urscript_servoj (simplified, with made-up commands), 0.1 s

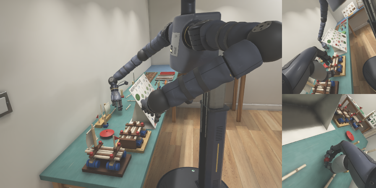R joints 43 53 -75 58 120 -65 -114, 444 -378 42, 0 0 -100, -12 99 0, 7, tips 15 37 124, 24 62 126, 6 56 125, -10 40 62, -21 40 56. L joints 74 94 -107 116 148 -55 -107, 297 282 267, 0 -39 -92, 1 92 -39, 20, tips 15 -29 125, 23 -64 125, 7 -65 125, -10 -40 66, -21 -39 60. Torso joints 829. Base. Camera 429 975 620, -11 -94 -33, -99 14 -7
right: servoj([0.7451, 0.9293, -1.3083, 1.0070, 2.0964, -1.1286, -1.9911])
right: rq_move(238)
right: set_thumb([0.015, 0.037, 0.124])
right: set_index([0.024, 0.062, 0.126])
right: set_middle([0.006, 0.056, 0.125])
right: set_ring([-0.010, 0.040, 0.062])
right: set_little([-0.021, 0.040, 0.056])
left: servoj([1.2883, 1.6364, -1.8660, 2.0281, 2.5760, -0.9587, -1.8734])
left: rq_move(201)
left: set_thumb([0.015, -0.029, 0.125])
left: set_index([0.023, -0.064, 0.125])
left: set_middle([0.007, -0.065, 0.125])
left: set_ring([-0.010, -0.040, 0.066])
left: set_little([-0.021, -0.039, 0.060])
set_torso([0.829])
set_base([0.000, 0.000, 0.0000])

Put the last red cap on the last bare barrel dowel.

right: servoj([0.7823, 1.0358, -1.2899, 1.2265, 2.0642, -1.0865, -1.7885])
right: rq_move(255)
right: set_thumb([0.016, 0.045, 0.122])
right: set_index([0.023, 0.055, 0.124])
right: set_middle([0.006, 0.054, 0.124])
right: set_ring([-0.010, 0.040, 0.059])
right: set_little([-0.021, 0.040, 0.054])
left: servoj([1.2883, 1.6360, -1.8664, 2.0266, 2.5768, -0.9594, -1.8746])
left: set_little([-0.021, -0.039, 0.059])
set_base([0.000, 0.000, 0.0001])
